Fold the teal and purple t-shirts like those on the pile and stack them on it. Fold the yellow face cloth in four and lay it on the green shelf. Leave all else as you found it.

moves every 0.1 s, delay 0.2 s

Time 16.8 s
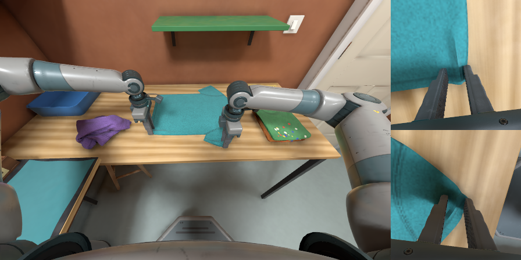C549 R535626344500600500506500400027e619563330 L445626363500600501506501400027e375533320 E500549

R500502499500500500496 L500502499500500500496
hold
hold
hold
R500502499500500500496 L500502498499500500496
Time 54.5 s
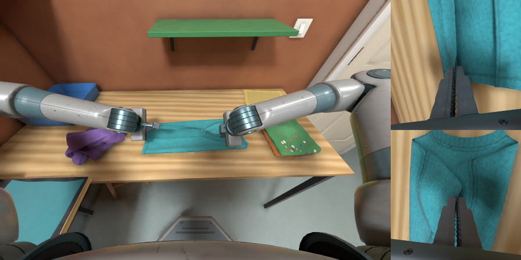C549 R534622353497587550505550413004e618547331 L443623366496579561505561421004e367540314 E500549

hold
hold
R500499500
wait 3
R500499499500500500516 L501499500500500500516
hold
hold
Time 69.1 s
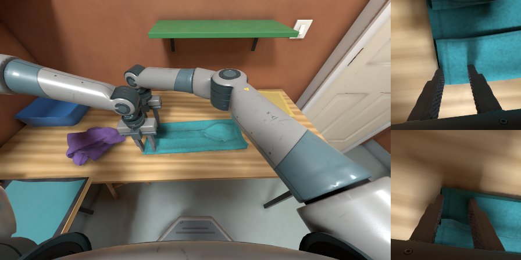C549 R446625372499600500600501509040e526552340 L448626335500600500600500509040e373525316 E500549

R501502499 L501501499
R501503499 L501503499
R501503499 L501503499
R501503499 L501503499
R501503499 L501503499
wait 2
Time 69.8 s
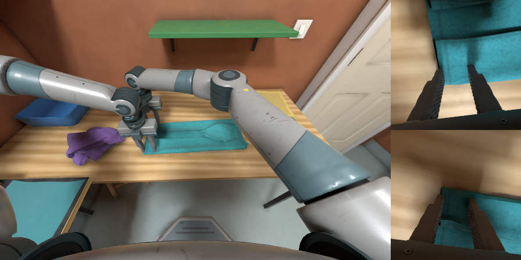C549 R446627372499600500600501509040e525552340 L449627335500600500600500509040e373525316 E500549

L501502499
R501503499500500499495 L501502499500500500496
R502503499 L502502499
R503502499500500500496 L503503499500500500496
R504502499 L503502499
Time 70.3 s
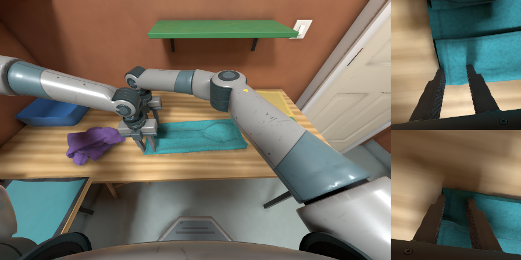C549 R446627372500600500600500509035e525553340 L448627335500600500600500509036e373526317 E500549

R505503499500500500496 L504502499500500500495
R505503499 L504502499
R505502499500500499496 L504502499500500500496
R505502499 L504502499
R505503499500500500495 L504502499499500500496
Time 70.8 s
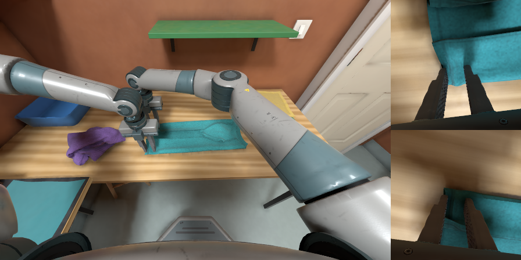C549 R447627372499600500600501509024e526553341 L450627335499600501600500509024e374526317 E500549

L504502499
R504502499500500500496 L504502500500500500495
R505502500 L504502500
R505502500500500500495 L504502500500500500496
R505503500 L504502499
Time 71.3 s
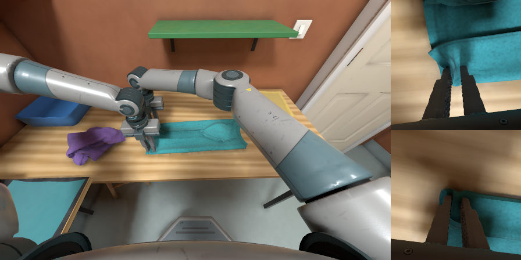C549 R448627372499600500600501509016e528553341 L451627335499600500600501509015e376526318 E500549

R505503500500500500494 L504502499500500500494
R506502500500500500494 L505502499500500500494
R506503499 L506502499
hold
hold
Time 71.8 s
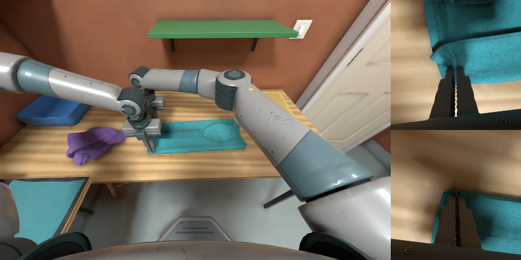C549 R449627372499600500600501509003e529553342 L452627336499600500600501509004e377526319 E500549

R502503499500500499500
hold
hold
hold
hold
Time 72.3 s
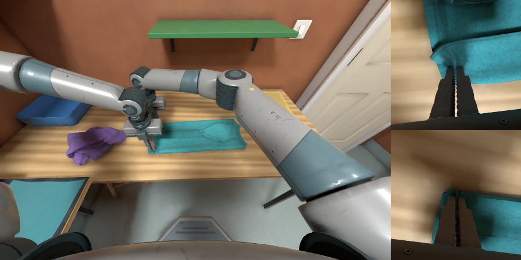C549 R450627372500600500600500509003e530553342 L453627336499600500600501509004e378525320 E500549

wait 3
R504496500500500500500 L503495499
R505489500500500501500 L504488500500501500500
R507482500 L506481500500501501500
R508477499500500502500 L508477499
R510475499 L510475499
R511474499499501502500 L511475499500501502500
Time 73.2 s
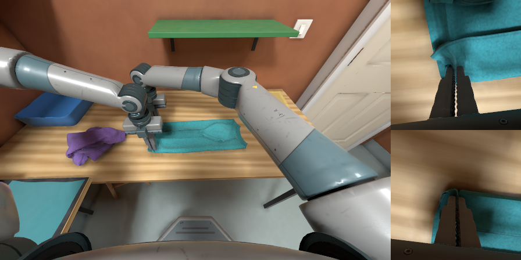C549 R452622372498600500600502509003e533550342 L454622335498600500600502508004e379522319 E500549

R513474500499501503500 L513475500499501503500
R516474501499501503500 L515475500499500503500
R519474500500500504500e524487504 L519474501499500504500e524479508
R521475500500500503500 L521475500500500504500
R523476500500500504500 L524476501500500504500
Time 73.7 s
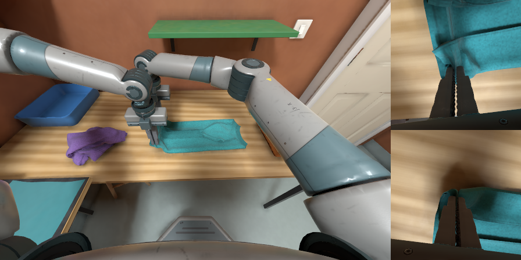C549 R456612373495600499600505508003e539546344 L459612336495600499600505508004e383516321 E500549

R524479500499500504500 L524479500500500504500
R525482501499500504500 L524482501
R525484501499500503500 L525484501500500503500
R526486501500500503500 L525486501500500503500
R526487501500500503500 L526488500500500504500
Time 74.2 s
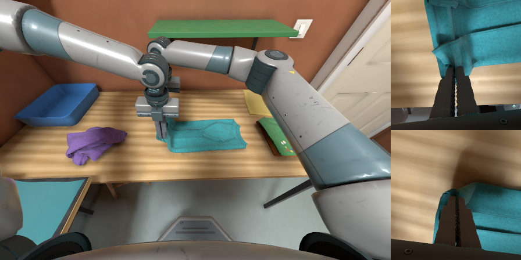C549 R466603373489599499599511508003e552541346 L469603337490599499599510508004e396508325 E500549

R526490501500500503500 L526490501500500503500
R524491501500500503500e527497499 L525491500500500503500
R522493500 L522493501500500502500
R520494500500500502500 L520494500500500502500
R513496499 L513496500
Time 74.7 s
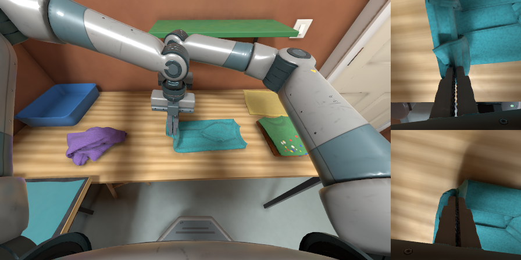C549 R477599374485599499598515508003e565540346 L479598337485599499599515508004e409504329 E500549

R507498499499500501500
hold
hold
hold
R500499499
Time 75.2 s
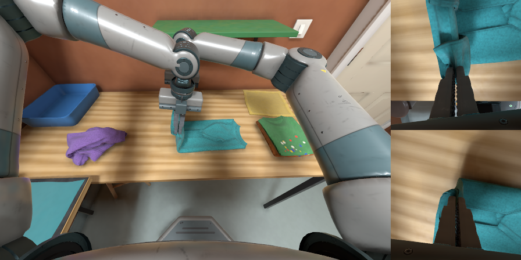C549 R481598374483599498598517508003e572540346 L483597338483599499598517508004e415503330 E500549

hold
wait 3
B500496500
B500485500
B500469501
B500455501
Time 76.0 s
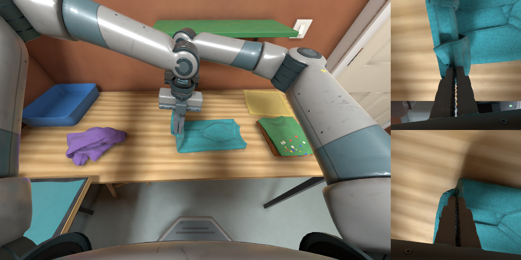C549 R481598374483599498598517508003e572540346 L484597338484599499598516508004e415503330 E500549

B500446501
L503499499500500501500 B500443500
B500447501
B500457501
B500470501
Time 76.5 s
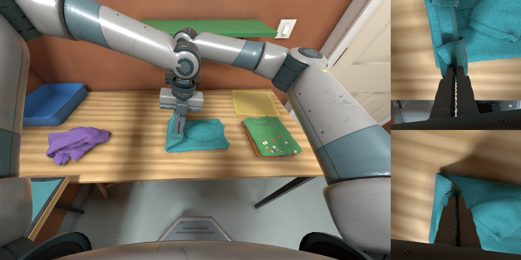C549 R481598374483599498598517508003e571540346 L484597338483599499598517508004e415503330 E500549

B500486500
hold
hold
hold
hold
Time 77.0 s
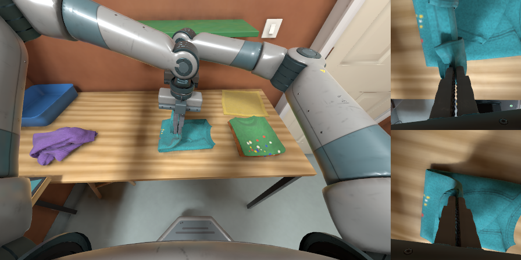C549 R480598374483598498598517508003e570540346 L483597338483599498598517508004e414503330 E500549

hold
hold
hold
hold
R506500499500500501500 L506501499500500501500
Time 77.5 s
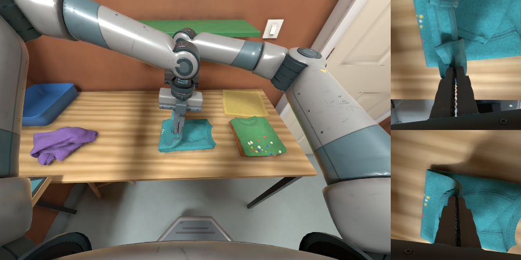C549 R481598374483599498598517508003e571540346 L483597338483599498598517508004e415503330 E500549

R513501500500500503500 L513502500500500503500
R519503501500500504500 L519504501500500505500
R522505501500500505500 L522505501500500505500
R523507501500500506500 L523507501500500506500
R523508502500500506500 L523509502500500506500
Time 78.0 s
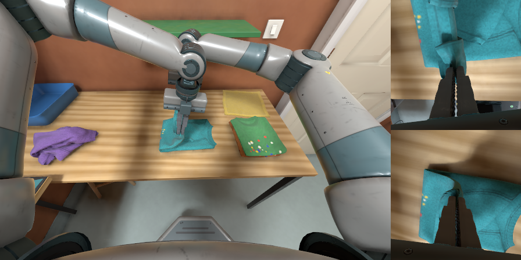C549 R484598375481598498598519508003e576541345 L487598338481598498598520508004e421503332 E500549

R523509503500500506500 L523511502500500506500
R523511503500500506500 L523512503500500505500
R522515504499500506500 L522514504500500505500
R522517505499500506500 L522516505500500506500
R521519506500500506500e525519491 L521519505500500506500
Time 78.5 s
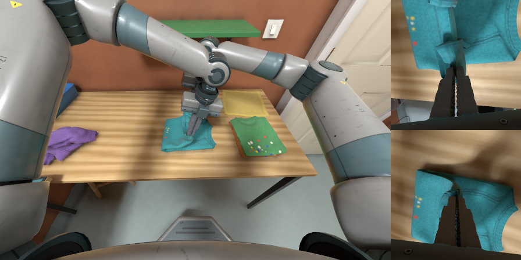C549 R494602376472596498596528508003e590548343 L497602340472596498596528508004e437506335 E500549

R520519505500500506500e523518491 L520520505500500506500
R518520504500500505500e521516491 L518520504500500505500
R516520502500500504500e517518492 L517520502500501504500
R514519501500500504500e517518491 L514519501500501503500
R512518500500500504500 L512519500500500503500
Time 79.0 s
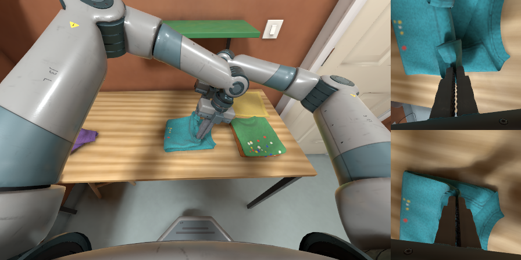C549 R503611379463593497593537507003e601556339 L506611342463593497593537508004e453513338 E500549

R510518500500500503500 L510517500501500503500
R508516500500500502500 L509516500
R505510500 L505510500500500501500
R502504499 L502505499
L500501499500500500500
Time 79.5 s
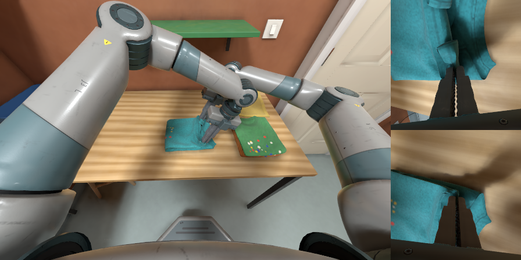C549 R509619380459591497591542507003e607563335 L511619343458591497591542507004e464520338 E500549

Le504500499
hold
hold
hold
hold
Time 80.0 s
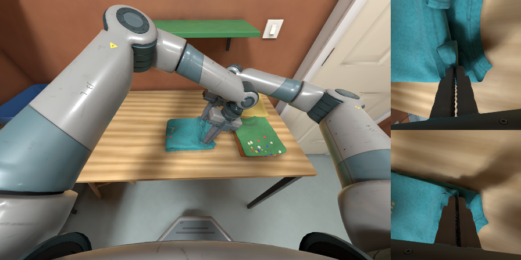C549 R509621380458591497590542507003e608564335 L512621343458591497590542507004e465520338 E500549

L497499499
R498499499
L497499499
hold
hold
hold
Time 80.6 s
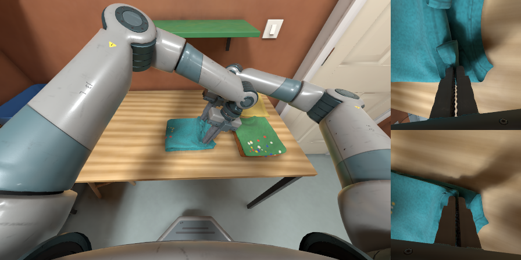C549 R509621380458591497590542507003e608564335 L512621343458591497590542507004e465520338 E500549

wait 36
R499499499500500500519 L499499499500500500518
hold
hold
hold
hold
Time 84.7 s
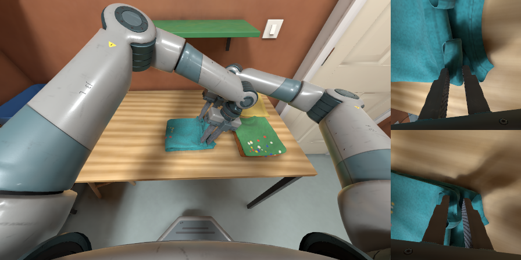C549 R509621380458591497590542507022e608564335 L512621343458591497590542507022e465520338 E500549

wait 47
R506495500500500496500 L506496499501500496500
R511491500501501491500 L511491500501500491500
R510484500501501486500 L510484500501500486500
R503479499502500483500 L503480499501500483500
R496479498501500482500 L496479498501500482500
R492482498501500482500 L492482498501500482500
R487486498501500484500 L487486497501500484500
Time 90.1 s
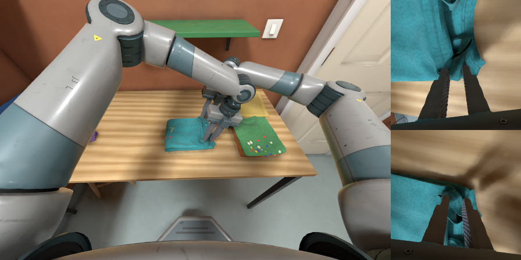C549 R512616380471596498595530507022e604557337 L514616343471596498595530508022e457517339 E500549

R483490498501500486500e457478513 L483491498501500486500e447496499
R479493498501500488500 L479494498501500488500e449500498
R479496498501500489500 L478496498500500489500e453502497
R484498498 L484498498500500493500
hold
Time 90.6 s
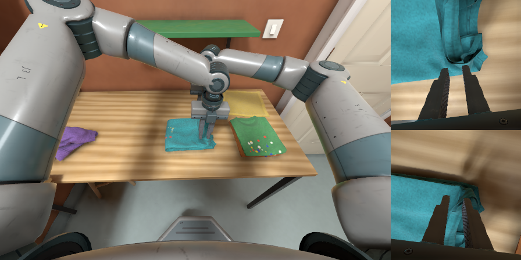C549 R507611379494600499600506507022e588546343 L509611343494600500600506508022e434513338 E500549

hold
hold
hold
hold
hold
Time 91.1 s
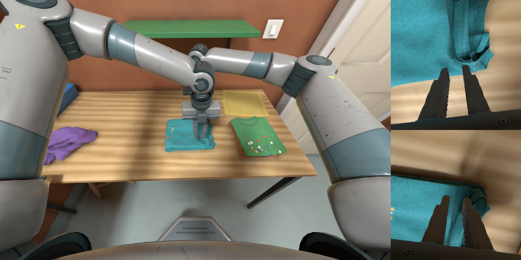C549 R503611379500600500600500507022e581544345 L505611342500600500600500508022e426514338 E500549

R493501499 L491501505
R486503499 L482503510
R482507499 L476507514
R483511499500500499500 L478511514
R488515499 L484515511
